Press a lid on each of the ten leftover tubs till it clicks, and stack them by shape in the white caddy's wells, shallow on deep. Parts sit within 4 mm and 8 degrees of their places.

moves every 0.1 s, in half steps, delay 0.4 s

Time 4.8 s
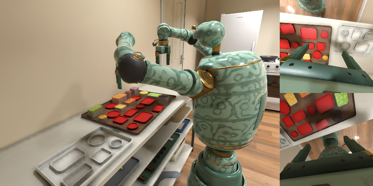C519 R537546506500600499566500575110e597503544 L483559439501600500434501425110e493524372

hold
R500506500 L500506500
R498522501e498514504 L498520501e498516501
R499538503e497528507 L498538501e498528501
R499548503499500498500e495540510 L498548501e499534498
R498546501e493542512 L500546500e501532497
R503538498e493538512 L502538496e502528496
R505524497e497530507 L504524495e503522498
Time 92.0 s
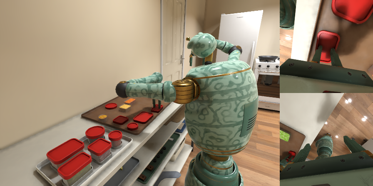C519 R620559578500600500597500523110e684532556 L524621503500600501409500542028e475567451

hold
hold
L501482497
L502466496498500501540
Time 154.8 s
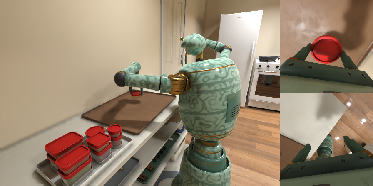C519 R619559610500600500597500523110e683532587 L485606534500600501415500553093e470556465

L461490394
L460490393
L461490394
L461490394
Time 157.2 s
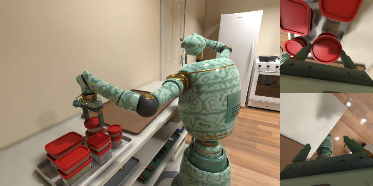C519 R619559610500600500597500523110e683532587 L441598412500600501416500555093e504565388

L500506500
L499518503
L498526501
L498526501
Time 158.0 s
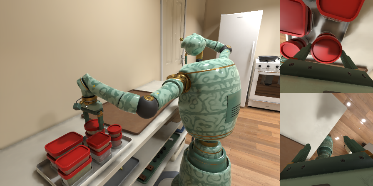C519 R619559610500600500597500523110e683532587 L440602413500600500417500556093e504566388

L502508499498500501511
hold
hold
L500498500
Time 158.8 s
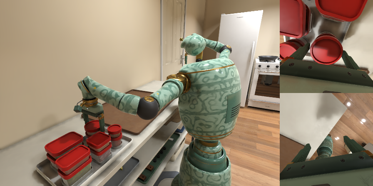C519 R619559610500600500597500523110e683532587 L440605413500600500417500556104e505567388

L506452501
L518444505
L534448512502500499500
L555452519e536450482
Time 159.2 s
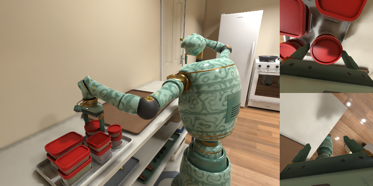C519 R619559610500600500597500523110e683532587 L440604413500600500417500556104e505567388

L571458526501500497506
L579460528e551448479
L578462529e553450483
L564468523e545458488
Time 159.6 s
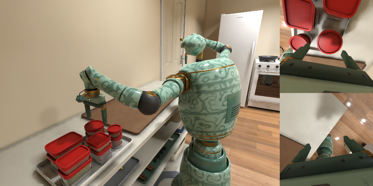C519 R619559610500600500597500523110e683532587 L445592415499600500417499556104e506562387

L550476518
L528488511
hold
hold
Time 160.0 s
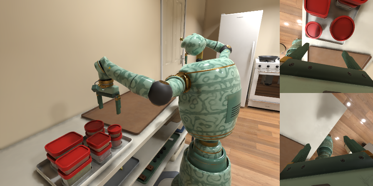C519 R619559610500600500597500523110e683532587 L461584421499600499417500556110e517550383

hold
L500498500500502500500
hold
hold
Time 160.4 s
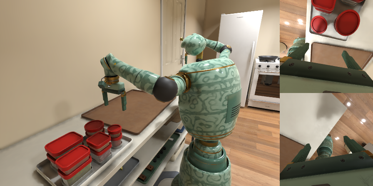C519 R619559610500600500597500523110e683532587 L466581423500600500417500556110e521546382

hold
hold
hold
hold
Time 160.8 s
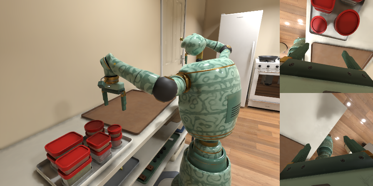C519 R619559610500600500597500523110e683532587 L466581423500600500417500556110e521546382

hold
L502500499
hold
hold
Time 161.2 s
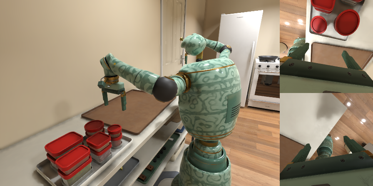C519 R619559610500600500597500523110e683532587 L466581423500600500417500556110e521546382

hold
hold
hold
hold
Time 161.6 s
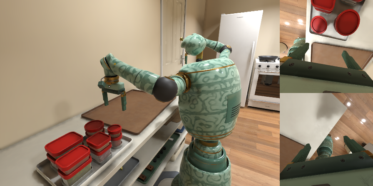C519 R619559610500600500597500523110e683532587 L466581423500600500417500556110e521546382

done
